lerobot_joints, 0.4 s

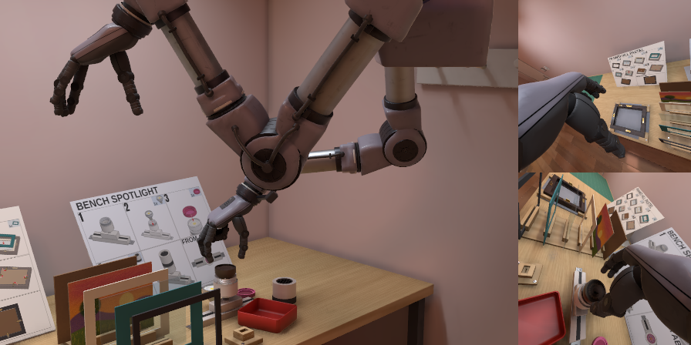R joints -13 20 97 35 -49 -26, 390 -346 151, 0 0 -100, 92 38 0, 60, tips 15 10 124, 24 84 126, 5 84 125, -11 40 66, -27 38 59. L joints 28 -16 124 163 114 171, 511 93 533, 0 0 -100, -100 0 0, 96, tips 15 12 123, 26 -105 124, 5 -106 125, -16 -106 122, -40 -102 103. Torso joints 744. Base. Camera 118 1152 632, 12 -97 -19, -99 -13 -1
{"right_j1.pos": -13.4, "right_j2.pos": 20.2, "right_j3.pos": 97.5, "right_j4.pos": 35.2, "right_j5.pos": -49.3, "right_j6.pos": -26.3, "right_grip.pos": 62, "right_thumb_x.pos": 14.8, "right_thumb_y.pos": 9.8, "right_thumb_z.pos": 124.5, "right_index_x.pos": 23.9, "right_index_y.pos": 84.2, "right_index_z.pos": 125.6, "right_middle_x.pos": 5.0, "right_middle_y.pos": 84.3, "right_middle_z.pos": 125.2, "right_ring_x.pos": -11.3, "right_ring_y.pos": 40.0, "right_ring_z.pos": 65.8, "right_little_x.pos": -27.1, "right_little_y.pos": 37.7, "right_little_z.pos": 59.1, "left_j1.pos": 28.3, "left_j2.pos": -15.5, "left_j3.pos": 123.7, "left_j4.pos": 163.2, "left_j5.pos": 113.7, "left_j6.pos": 170.6, "left_grip.pos": 100, "left_thumb_x.pos": 15.0, "left_thumb_y.pos": 12.0, "left_thumb_z.pos": 123.1, "left_index_x.pos": 25.9, "left_index_y.pos": -105.4, "left_index_z.pos": 124.4, "left_middle_x.pos": 5.0, "left_middle_y.pos": -106.2, "left_middle_z.pos": 125.3, "left_ring_x.pos": -16.1, "left_ring_y.pos": -106.3, "left_ring_z.pos": 121.7, "left_little_x.pos": -39.7, "left_little_y.pos": -102.0, "left_little_z.pos": 103.2, "t1.pos": 744.0, "forward.pos": 0.0, "left.pos": 0.0, "turn_left.pos": 0.0}

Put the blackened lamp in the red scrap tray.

{"right_j1.pos": -11.6, "right_j2.pos": 18.8, "right_j3.pos": 90.8, "right_j4.pos": 37.2, "right_j5.pos": -45.6, "right_j6.pos": -31.1, "right_grip.pos": 54, "right_thumb_x.pos": 14.8, "right_thumb_y.pos": 14.8, "right_thumb_z.pos": 124.5, "right_index_x.pos": 23.9, "right_index_y.pos": 80.2, "right_index_z.pos": 125.6, "right_middle_x.pos": 5.0, "right_middle_y.pos": 79.4, "right_middle_z.pos": 125.2, "right_ring_x.pos": -11.4, "right_ring_y.pos": 40.0, "right_ring_z.pos": 65.9, "right_little_x.pos": -27.3, "right_little_y.pos": 37.5, "right_little_z.pos": 58.4, "left_j1.pos": 28.3, "left_j2.pos": -15.6, "left_j3.pos": 123.7, "left_j4.pos": 163.2, "left_j5.pos": 113.7, "left_j6.pos": 170.6, "left_grip.pos": 100, "left_thumb_x.pos": 15.0, "left_thumb_y.pos": 11.9, "left_thumb_z.pos": 123.1, "left_index_x.pos": 25.9, "left_index_y.pos": -105.4, "left_index_z.pos": 124.4, "left_middle_x.pos": 5.0, "left_middle_y.pos": -106.2, "left_middle_z.pos": 125.3, "left_ring_x.pos": -16.1, "left_ring_y.pos": -106.3, "left_ring_z.pos": 121.7, "left_little_x.pos": -39.7, "left_little_y.pos": -102.0, "left_little_z.pos": 103.2, "t1.pos": 744.0, "forward.pos": 0.1, "left.pos": 0.1, "turn_left.pos": 0.0}
